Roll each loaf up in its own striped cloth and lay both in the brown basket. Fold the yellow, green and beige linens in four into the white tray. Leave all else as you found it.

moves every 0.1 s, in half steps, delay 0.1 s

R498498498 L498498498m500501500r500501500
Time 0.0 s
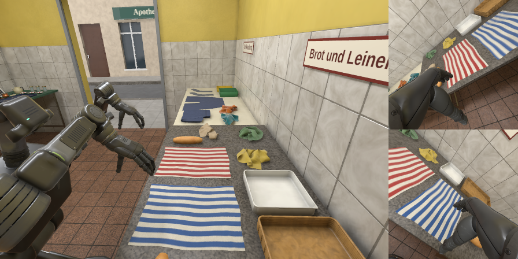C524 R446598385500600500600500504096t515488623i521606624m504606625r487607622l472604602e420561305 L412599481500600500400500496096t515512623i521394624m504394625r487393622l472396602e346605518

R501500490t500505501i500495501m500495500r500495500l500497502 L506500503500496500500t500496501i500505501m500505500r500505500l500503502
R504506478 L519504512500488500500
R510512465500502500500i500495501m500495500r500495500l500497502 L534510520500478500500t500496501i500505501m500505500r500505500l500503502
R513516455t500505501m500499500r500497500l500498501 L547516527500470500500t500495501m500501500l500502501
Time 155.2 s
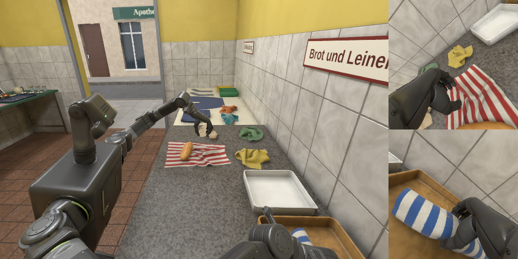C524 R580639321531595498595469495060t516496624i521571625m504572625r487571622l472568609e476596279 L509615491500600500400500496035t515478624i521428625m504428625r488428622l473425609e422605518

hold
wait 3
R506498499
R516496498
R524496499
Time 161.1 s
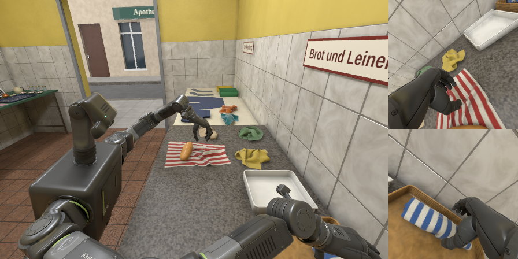C524 R582619323527596499596473496078t515500624i521593625m504593625r487594622l473595607e478588284 L507617473500600501400500496036t515478624i521428625m504428625r487427622l473425609e429605516

R398470531501498510500 L490504428
R394486535501496512500e468478464 L490504428
R395496537501496512500e467480470 L490504428
R395502541500496514500 L490504426
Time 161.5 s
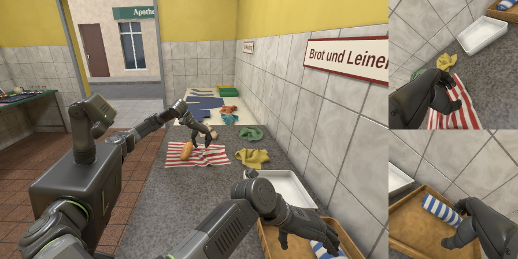C524 R560615330521598499598479498078t515500624i521593625m504593625r487594622l473595607e470583275 L505618458500600501400500496036t515478624i521428625m504428625r487427622l473425609e439606513

R397502543500498514500 L490504428e549494477
R398504545501498512500 L490504428e549492475
R398504547499496512500 L490504430
R398506549501496512500 L490504428
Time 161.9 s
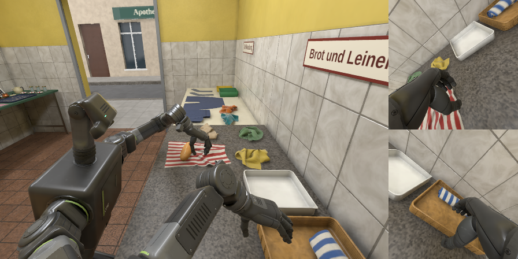C524 R538616340513599499599487500078t515500624i521593625m504593625r487594622l473595607e466580272 L503619442500600501400500496036t515478624i521428625m504428625r487427622l473425609e450604507

R400510551501498512500 L490504428
R402512554501498512500 L490504428500502500500e549476459
R403512556501496510500 L490502430e542470462
R410514552501496510500 L491502437e536466464
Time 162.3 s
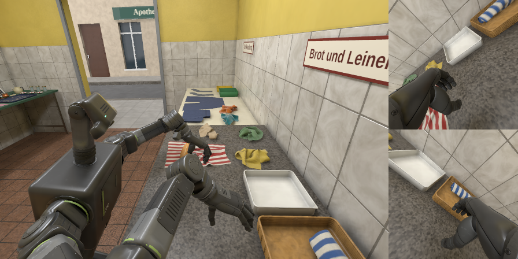C524 R517619351505600500600495502078t515500624i521593625m504593625r487594622l473595607e466577274 L502621427500600501400500496036t515478624i521428625m504428625r487427622l473425609e461600498

R420514548499498510500 L490502443e532468465
R440512536499498508500e510480523 L493502455e523472472
R455508527 L494502467e516482480
R476502514 L496498483e507490489
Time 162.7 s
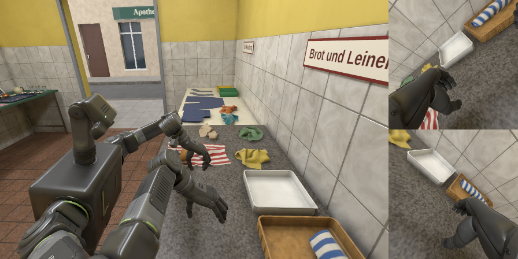C524 R504621358501600499600499504078t515500624i521593625m504593625r487594622l473595607e468573279 L501622417500600501400500496036t515478624i521428625m504428625r487427622l473425609e467594492

R489500505 L497498494e502496496
hold
hold
hold
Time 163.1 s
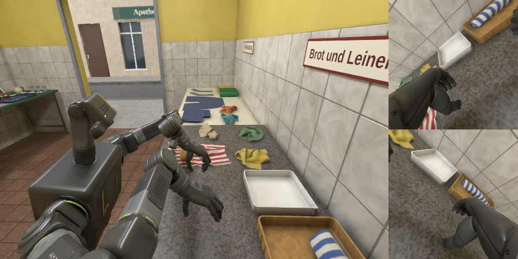C524 R503622359500600499600500504078t515500624i521593625m504593625r487594622l473595607e468573279 L500622416500600501400500496036t515478624i521428625m504428625r487427622l473425609e467594491

hold
L498498502
L498498504
hold
hold
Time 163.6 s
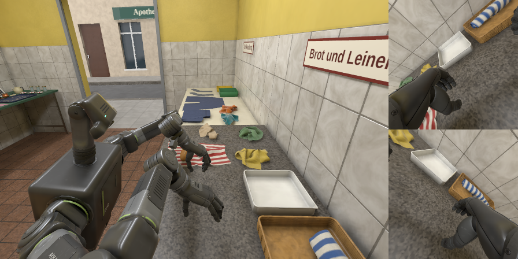C524 R503622359500600499600500504078t515500624i521593625m504593625r487594622l473595607e468573279 L500622417500600501400500497036t515478624i521428625m504428625r487427622l473425609e467594492

hold
B499502500
B498507500
B495516500
R497496506500500500500 B492525500
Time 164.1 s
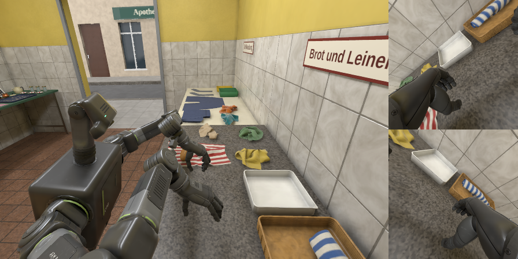C524 R502622361500600500600500504078t515500624i521593625m504593625r487594622l473595607e467573282 L500622419500600501400500496036t515478624i521428625m504428625r487427622l473425609e465594495

B489532500
B487539500
B485546500
B484551500
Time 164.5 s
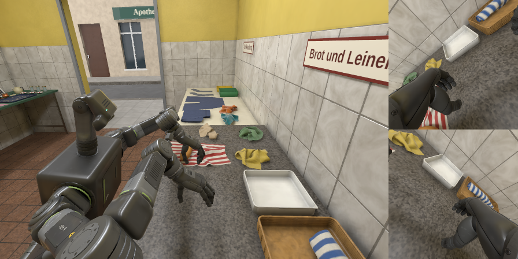C524 R495621379500600500600500504078t515500624i521593625m504593625r487594622l473595607e461573299 L493621436500600501400500496036t515478624i521428625m504428625r487427622l473425609e459594512

B483556500
B481561499
B479564499
B479565500
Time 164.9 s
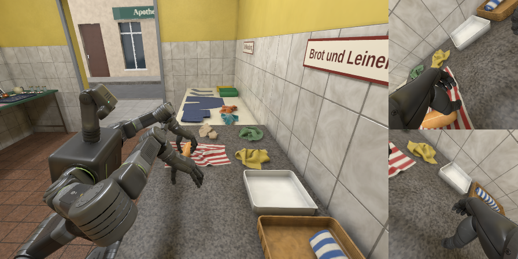C524 R486622404500600500600500503078t515500624i521593625m504593625r487594622l473595607e452573324 L484622462500600501400500497036t515478624i521428625m504428625r487427622l473425609e450594537

B479566500
B479566500
B479565500
B480562500
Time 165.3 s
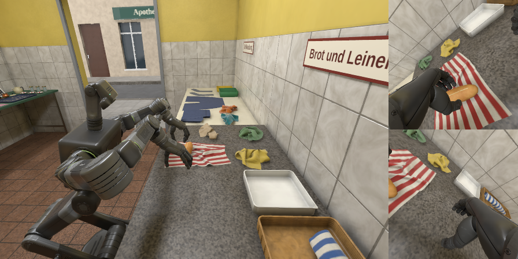C524 R476622433500600500600500504078t515500624i521593625m504593625r487594622l473595607e441573353 L474622491500600500400500497036t515478624i521428625m504428625r487427622l473425609e440594566

B481559500
B482554500
B484549500
B486544500
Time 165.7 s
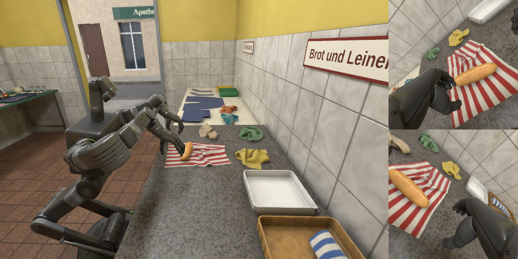C524 R467621457500600500600500504078t515500624i521593625m504593625r487594622l473595607e433573377 L465622515500600500400500497036t515478624i521428625m504428625r487427622l473425609e431594590

B488537499
B491529499
L498498496 B493521500
L501498494500500500500 B496513500
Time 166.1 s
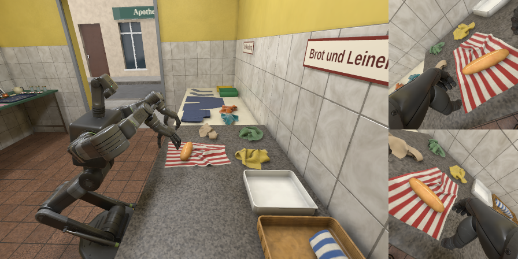C524 R462621471500600499600500503078t515500624i521593625m504593625r487594622l473595607e428573390 L460622528500600500400500497036t515478624i521428625m504428625r487427622l473425609e427594603

B498506500
hold
hold
hold
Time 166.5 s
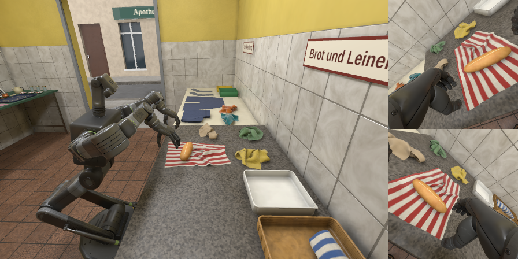C524 R462622471500600500600500503078t515500624i521593625m504593625r487594622l473595607e427573392 L460622529500600500400500497036t515478624i521428625m504428625r487427622l473425609e426594604

hold
R498504502t500504500i500497500m500497500r500498500l500498501 L498504502
R498514500t500509500i500491500m500492500r500493500l500492502 L498512500
R498522498500502500500t500513500i500488500m500488500r500489500l500489502 L496522498500502500500
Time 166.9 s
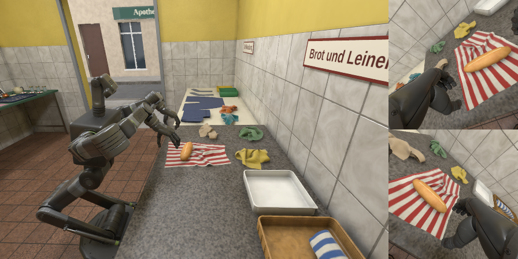C524 R462623472500600500600500503071t515504624i521590625m504590625r487591622l473591608e428574392 L460623529500600500400500497036t515478624i521428625m504428625r487427622l473425609e426595605

R500526498t500512500i500488500m500488500r500489500l500489501 L496526498
R500528500t500511500i500488500m500488500r500489500l500488500 L496528498
R498528500t499500500i500499500m501500500l500495500 L496528498
R498528500500502500500t500505500i500498500m500499500r500493500l500496500 L496528498500502500500
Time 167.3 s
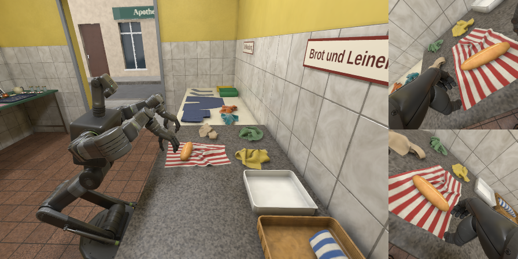C524 R462629471500600500600500503045t515516624i521576625m504577625r487578622l473577609e429576392 L460629529500600500400500498036t515478624i521428625m504428625r487427622l473425609e426598605

R500528498t500502500i500496500m500496500r500497500l500498500 L498528500
R500528498500502500500t500504500i500495500m500495500r500497500 L498528500
R498528498t500503500m500495500 L496528498
R498526500t500505500i500498500m500499500 L496526498500502500500
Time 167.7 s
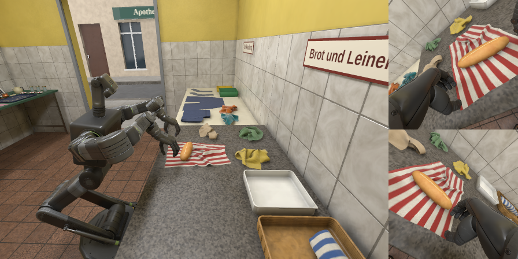C524 R462636471500600500600500501039t515519624i521573625m504574625r487574622l473575609e431580392 L459636529499600500400499499036t515478624i521428625m504428625r487427622l473425609e426602606

R498522500500502500500t500501500i500499500m500499500 L496522498
R500518500t500502500i500498500m500499500 L496518500
R500512500t500499500i500501500 L498512500
R498504500i500501500
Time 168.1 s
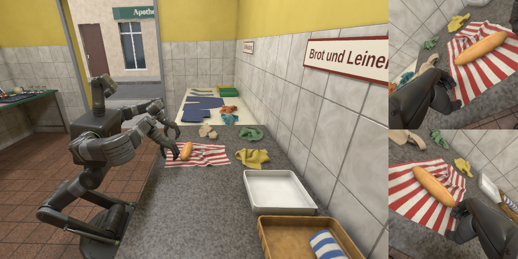C524 R463640471500600500600500500035t515521624i521571625m504572625r487573622l473575609e432582392 L459640528499600500400499499036t515478624i521428625m504428625r487427622l473425609e426604606

Ri500501500
hold
L498498500
R498500500t500501500 L498500500
R500512498 L498510500498502498500
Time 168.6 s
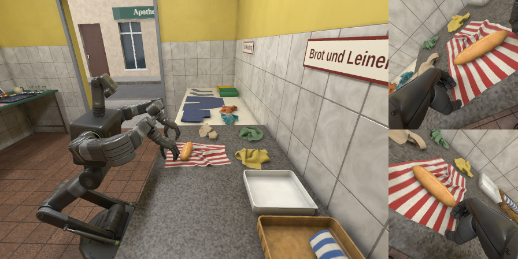C524 R462640471500600500600500500036t515521624i521572625m504572625r487573622l473575609e432582392 L459640528499600500400499499036t515478624i521428625m504428625r487427622l473425609e426605606

R500522498 L498522498
R498528498502500498500e502510500 L500528498
R498526498e502510498 L500526498e500508500
R498514498 L498514500
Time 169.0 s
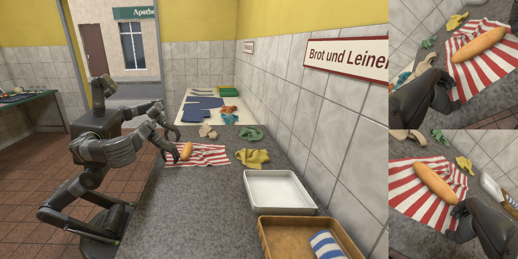C524 R463646471500600500600500500035t515522624i521572625m504572625r487573622l473575609e433584392 L459646528500600499400500500036t515478624i521428625m504428625r487427622l473425609e425608607

hold
R498498500
hold
L498500500
R498502500 L498502500
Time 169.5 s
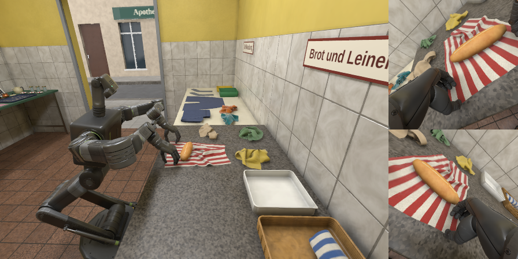C524 R463647471500600501600500500035t515522624i521572625m504572625r487573622l473575609e433585392 L459647528500600499400500500036t515478624i521428625m504428625r487427622l473425609e425607607

R498504500 L498504500
R498504500 L498504500
R498506500 L498504500
Rt500499500 Lt500501500
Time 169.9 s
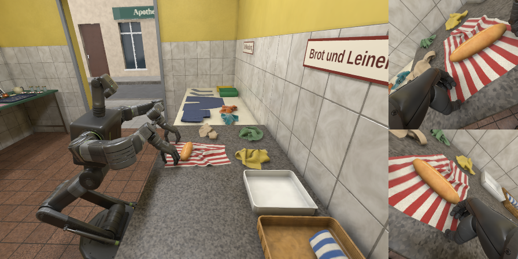C524 R463647471501600501600499500035t515522624i521572625m504572625r487573622l473575609e433585392 L459647528500600499400500500035t515478624i521428625m504428625r487427622l473425609e425608607

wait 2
R498504500
Rm500501500 L498504500
Lm501500501
hold
Lt500498500r500505500l500504500
Rt500502500i500497500m500498500r500496500l500498500 Lt501491499i500504500m500501500l500505500
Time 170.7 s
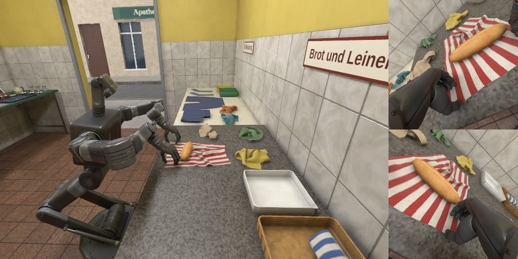C524 R463647471500600501600500500036t515521624i521572625m504572625r487573622l473575609e433585392 L459647528500600499400500500036t515479624i521428625m504428625r487427622l473425609e425608607

Rt500504500i500495500m500496500r500494500l500496500 Lt501480495i500509498m500504498
Ri500495500m500496500r500494500l500496500 Lt503469489i499516496m500508497r500502500
Rt500504500i500495500m500496500r500494500l500496500 Lt503472489i499516496m500509498r500503500l500503500
Rt500504500i500495500m500496500r500494500l500495500 Lm500508499r500504500l500504500
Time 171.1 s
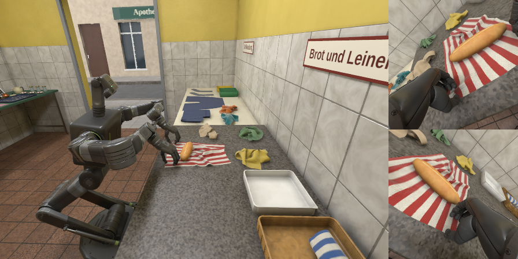C524 R463647471500600501600500500030t514523624i521568625m504568625r487567622l473571609e433585392 L459648528500600499400500500002t517454617i521439622m505434623r488432622l473430609e425608607

Rt501504500i500495500m500496500r500494499l500495500 Lt501490497i500510498m500506500r500505500l500505500
R498502498t501504500i500494500m500496500r500494499l500495500 L498502500t501491497i500512496m500506499r500505500l500505500
Rt500505500i500494500m500496500r500494500l500495500 Lt501490496i500513496m500505499r500505500l500505500
R498504500i500494500m500496500l500495500 L498504500t501489495i499514495m500506499r500505500l500505500
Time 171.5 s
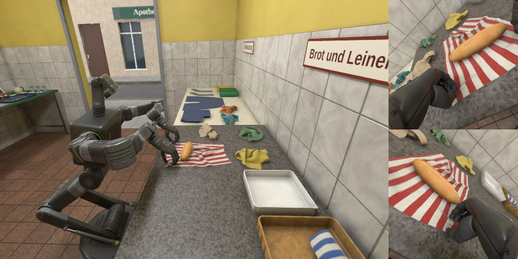C524 R463647471500600501600500500021t515527624i521562626m504564625r487560621l473565609e433585392 L459648528501600499400501500000t517448617i521442623m504442622r488438622l472436609e425608607

Rt500505500i500494500m500496500r500495500l500495500 Lt501488495l500504500
Rt500505500i500494499m500495500r500494500l500494500 Lt502487494i499514496m500504500r500503500l500503500
Rt500505500i500493499m500495500r500494500l500494500 L498504500t502487493i500515495m500504499r500503500l500503500
Rt500505500i500494499m500495500r500495500l500494500 Lt503486493m500504499r500503500l500503500
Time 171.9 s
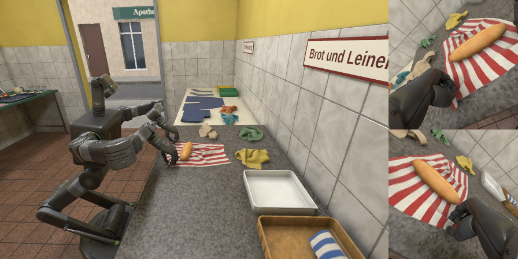C524 R463647471501600501600499500010t515532624i521555625m504558625r487553622l472558609e433585392 L459648528501600499400501500000t516447617i520442624m504446622r488443622l472441609e425608607

Rt500505500i500495500m500495500r500495500l500494500 Li500516494m500504499r500503500l500503500
Rt500505500i500496500m500495500l500494500 Li499516494m500504499
Rt501506500i500496499m500495500l500495500 Lt503485492i498517494m500505499r500502500l500502500
Rt501506500m500495500 Lm500505498
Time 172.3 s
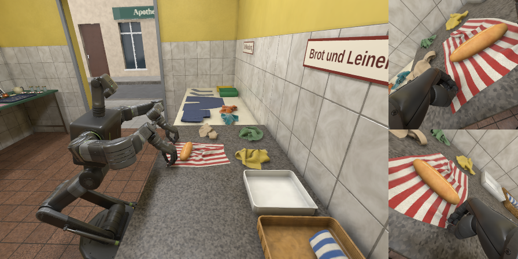C524 R463647471500600501600500500001t514536625i521550625m504552625r487548622l472551610e433585392 L459648528501600499400501500000t516447618i522443624m504447623r487446622l472444609e425608607

Rt501503500i500499500m500497500 L498504500t503484491r500502500l500502500
R500498500t502516495i499491497m500496498 L500498500500500500500t500510506i501503501m500501502r500506500l500505500
Rt503529488i498483493m501493496 Li501504500
Rt505539480i497479489m501490494 Lt500508505i501506500m501502502l501504500
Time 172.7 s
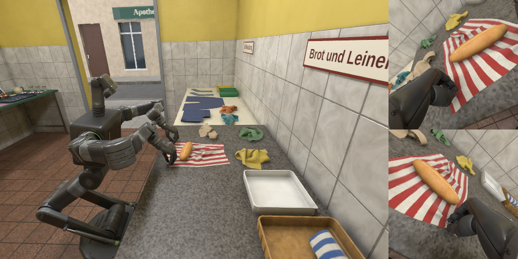C524 R463647471500600501600500500000t515537625i522549625m504549625r487547622l472549610e433585392 L460647528501600499400501500000t515451621i521443626m504448624r487450622l472448609e425608607

Lt500502502i500507499m500504500r500502499
Lt500498501i500507499m500505500
L496502500i500508498
R498496500 L498498500t501491497i499509497m501503499
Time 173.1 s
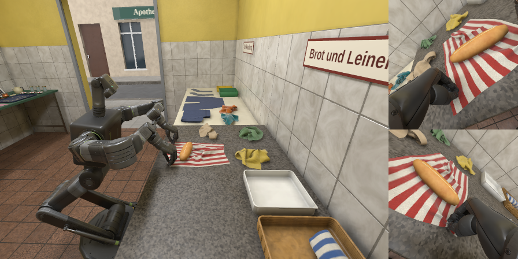C524 R463647471500600501600500500000t514539625i521550625m503549625r487547622l472549610e433585392 L460647528501600499400501500000t515456625i522447627m504452626r487453621l473451609e425608607

R500486502 L502488498t502477489i498516493m501506496
R506474503 L508474497502500502500t504463481i496523489m501510494
R512464501 L515460496i496523489m501511494
R516460500 L521454496
